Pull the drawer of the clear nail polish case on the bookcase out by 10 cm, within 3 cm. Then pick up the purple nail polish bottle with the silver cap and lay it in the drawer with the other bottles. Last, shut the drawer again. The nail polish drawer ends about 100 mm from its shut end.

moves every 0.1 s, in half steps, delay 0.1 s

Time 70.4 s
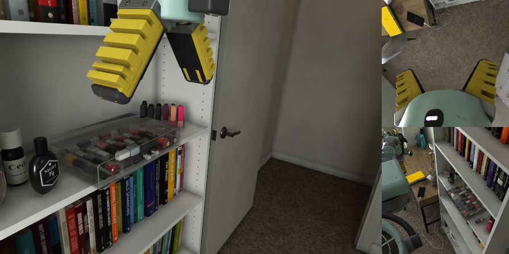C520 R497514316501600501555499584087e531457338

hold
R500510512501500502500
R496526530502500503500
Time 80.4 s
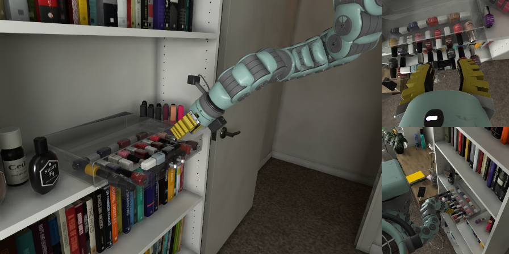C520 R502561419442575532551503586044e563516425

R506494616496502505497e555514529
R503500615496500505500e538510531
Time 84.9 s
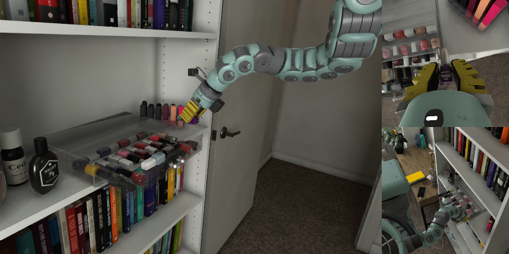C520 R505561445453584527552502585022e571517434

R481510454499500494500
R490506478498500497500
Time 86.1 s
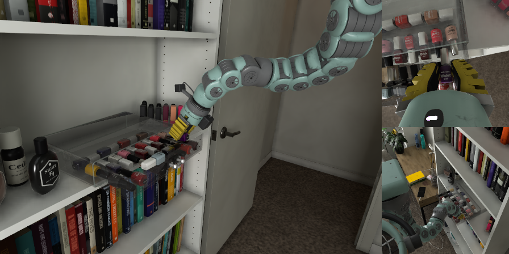C520 R498571437455585527552500585022e562523428

R495512503509500511500
R503512501508500509504
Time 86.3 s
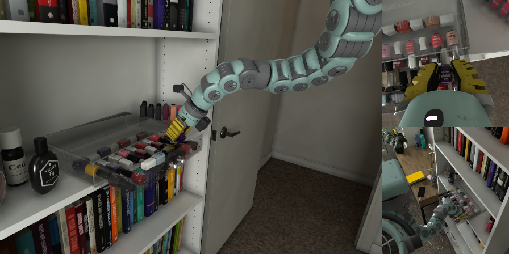C520 R496572438452583529552500586022e562524427

R502510499504500507500
R502508499502500503500
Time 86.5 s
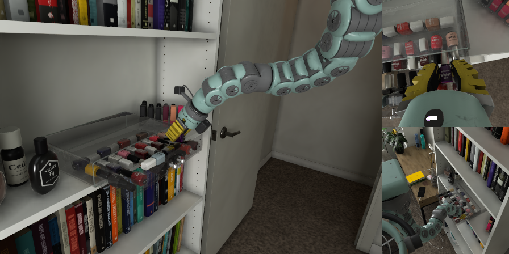C520 R496573438448580531552500586022e563526426

R500504500501500502513
hold
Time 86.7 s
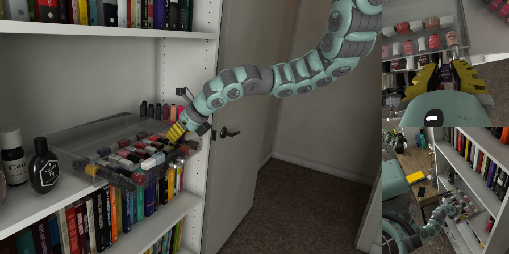C520 R496574438448579532552500586022e564526426

hold
hold
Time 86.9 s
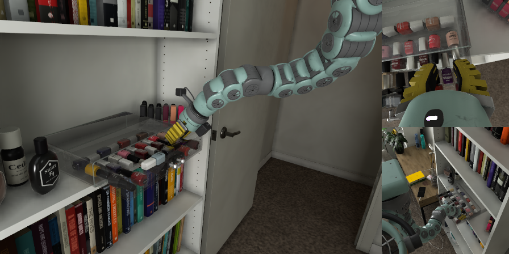C520 R496574438447579532552500586032e564526426

hold
hold
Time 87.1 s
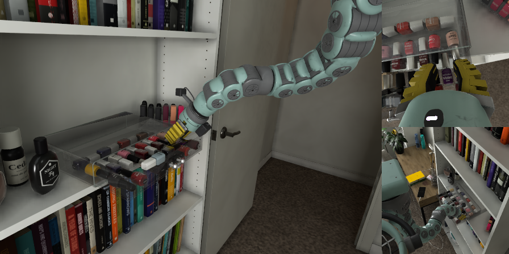C520 R496574438447579532552500586032e564526426

R510478494501500502500
R522458485503500505500
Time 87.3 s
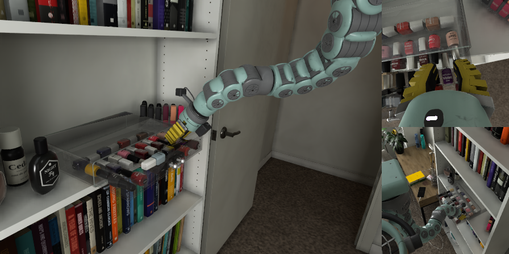C520 R496574438447579532552500586032e564526426

R535442473504500507500e541478507
R542440456505500509508
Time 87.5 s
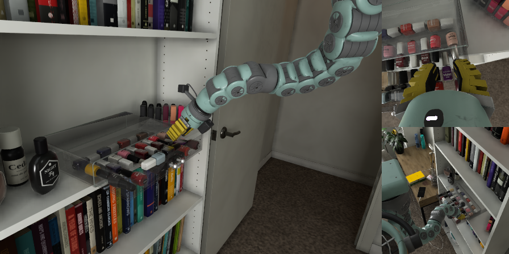C520 R498570437446578533552500585032e567525426

R550460430506500506500
R550490410503500505518
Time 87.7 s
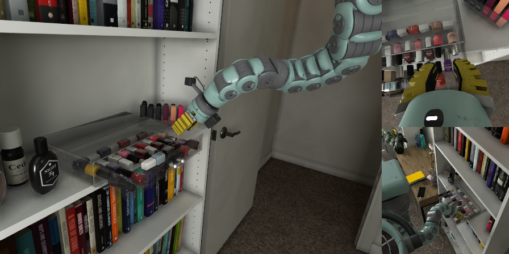C520 R502564433444576534552500586032e571523426

R532512397
R509524394501500502523
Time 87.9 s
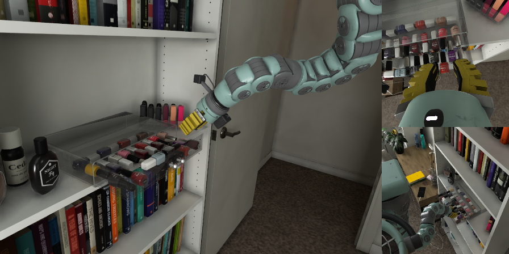C520 R509563422442574535552500586040e575525420

R480532396501500502500e448524444
R465542405501500502507
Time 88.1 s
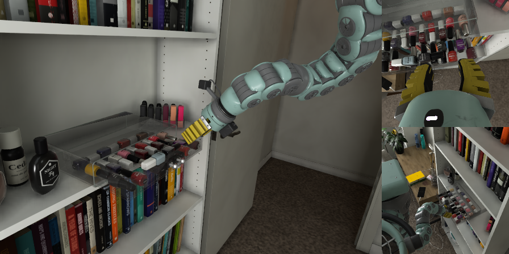C520 R509565411442573535552500586057e571528415

R464552436
R478560464502500503500
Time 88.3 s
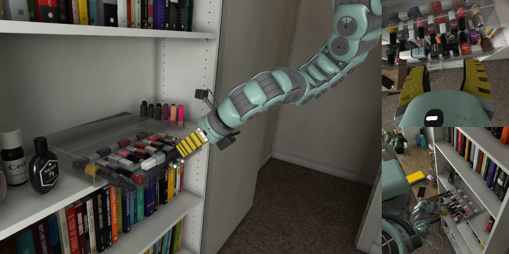C520 R505568405441572536552500586061e568529412

R481548495
R472528511
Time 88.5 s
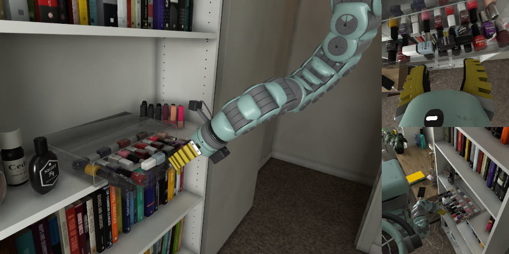C520 R503575401441572536552499586061e565532407

R457510526
R449504536
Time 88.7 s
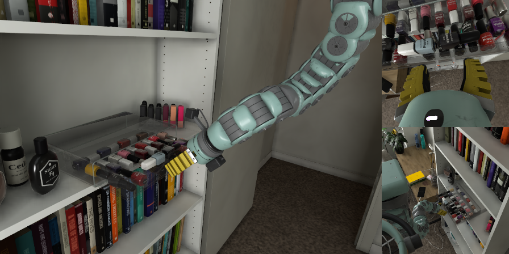C520 R499578402440571537552500586061e562533406

R439500539
R436500541
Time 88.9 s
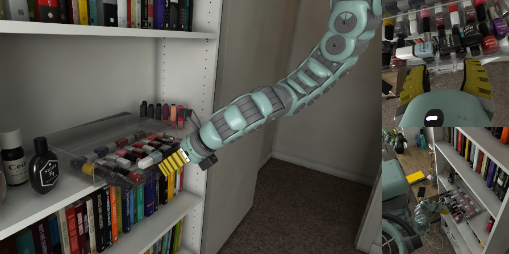C520 R495579404440571536551500586061e561532406

R444500539
R451498535
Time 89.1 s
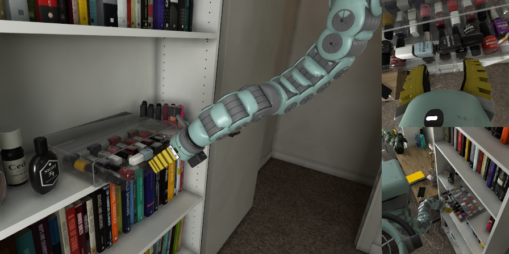C520 R489579407440571536551499586061e556532406

R459496530499500503500
R465496524
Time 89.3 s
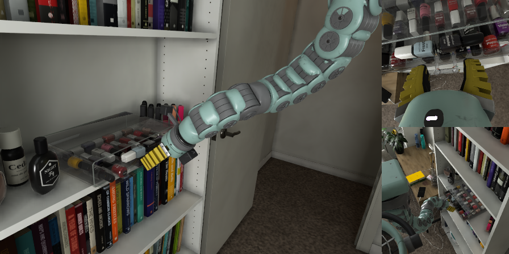C520 R483579411440571536551500586061e551530406

R476496518
R482496513
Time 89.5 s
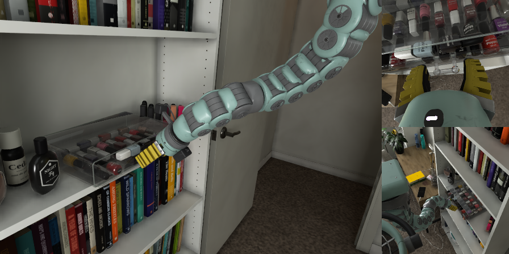C520 R481579413440571536552500586062e549530406

R487496510
R491496508
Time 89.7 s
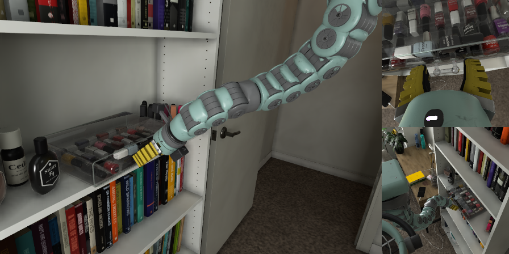C520 R479579414440571536551500586062e548530406

R492496507
R492496507
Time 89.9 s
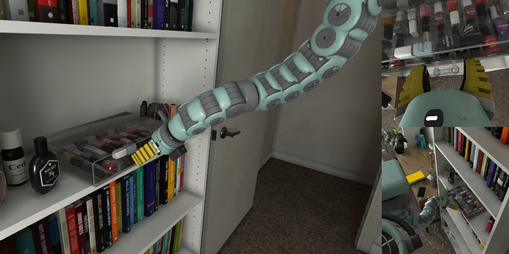C520 R478579414440571536551500586062e547530406

R492496507
R493496504
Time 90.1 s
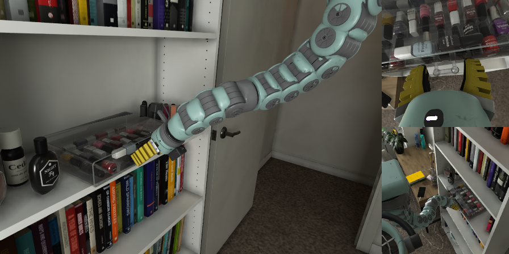C520 R478579415440571536551500586062e547529406

R493496504
R493496504
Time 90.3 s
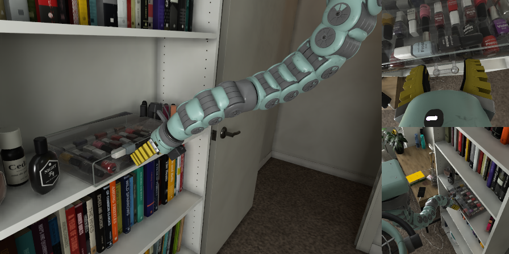C520 R478579415440571536551500586062e547529406

hold
R493496504
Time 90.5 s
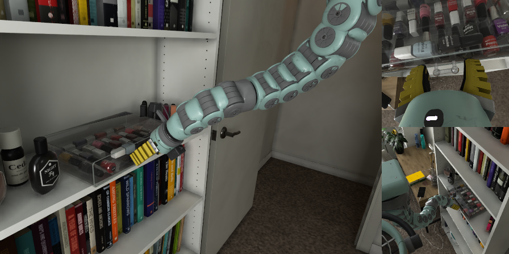C520 R477579415440571536551500586062e547529406

hold
R492496507
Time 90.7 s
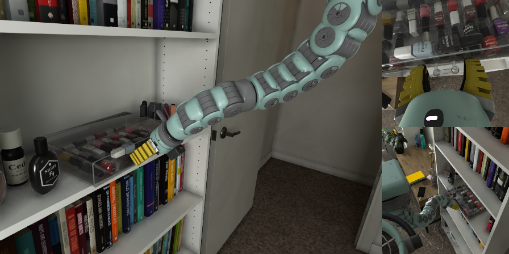C520 R477579415440571536551500586062e547529406

hold
hold
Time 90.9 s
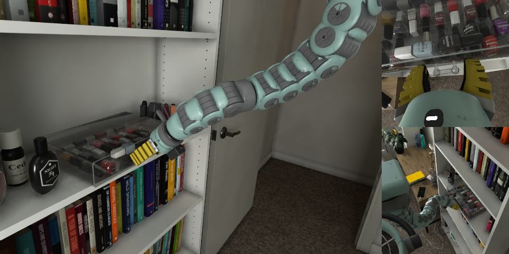C520 R477579415440571536551500586062e547529406

R507492496
R521486488
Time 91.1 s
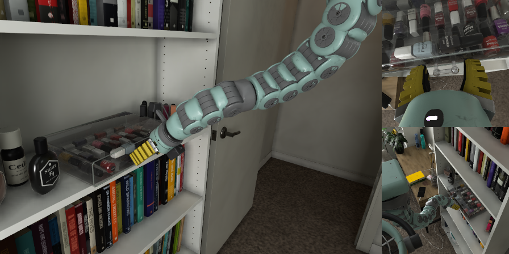C520 R477579415440571536551500586062e547529406

R543482474e533500514
R556478469500502500506
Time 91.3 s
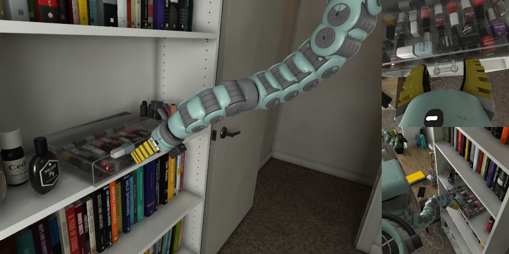C520 R479577414439571536551500586061e548529407

R560474464
R555474467500500500509
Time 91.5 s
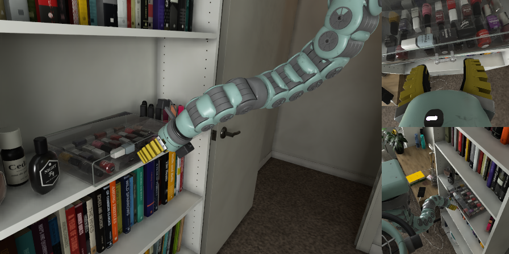C520 R486574410439570536551500586061e555529409

R543478474
R531484482
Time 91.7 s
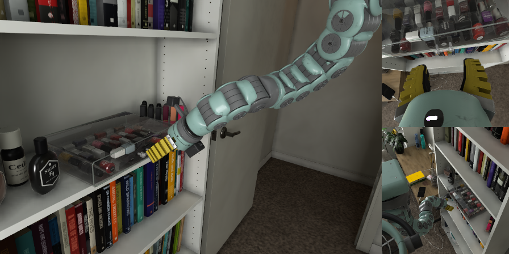C520 R490572407439570536551500586061e557529409

R516494491
hold
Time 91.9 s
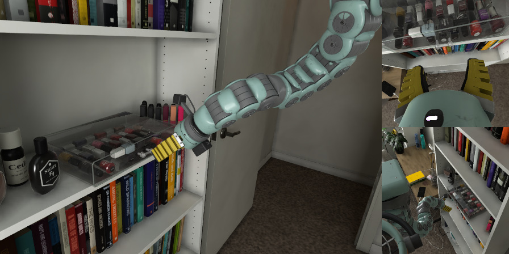C520 R493570406439570536551500586071e559529409

R499500498
hold
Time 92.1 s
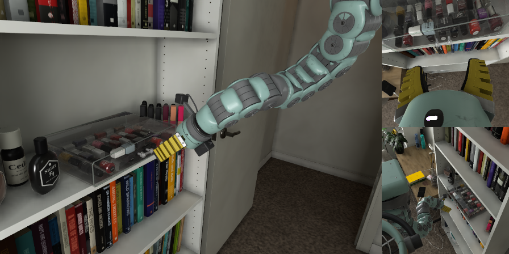C520 R494570405439570536551500586071e559529409

hold
hold
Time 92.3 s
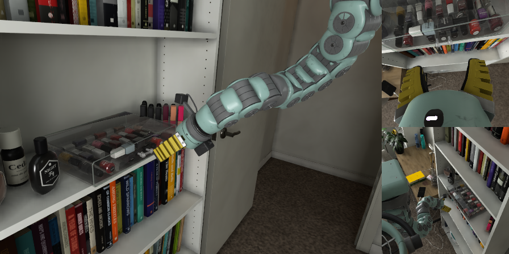C520 R494570405439570536551500586071e559529409

hold
hold
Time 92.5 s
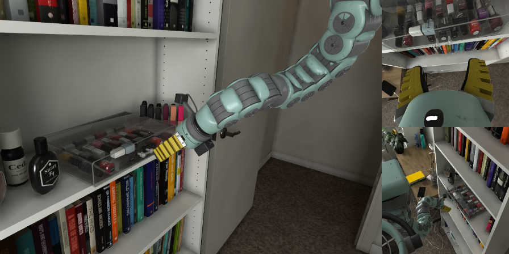C520 R494570405439571536551500586071e559529409

hold
hold
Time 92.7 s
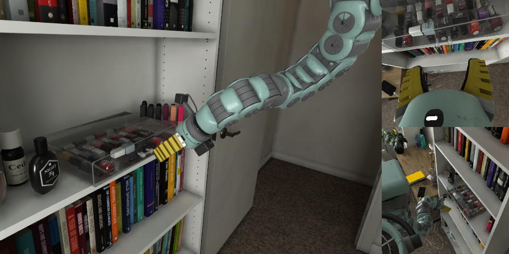C520 R494570405439571536551500586071e559529409

hold
hold
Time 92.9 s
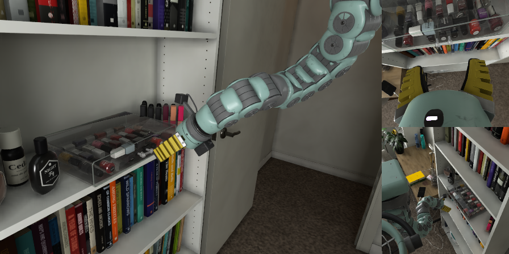C520 R494570405439571536551500586071e559529409

done
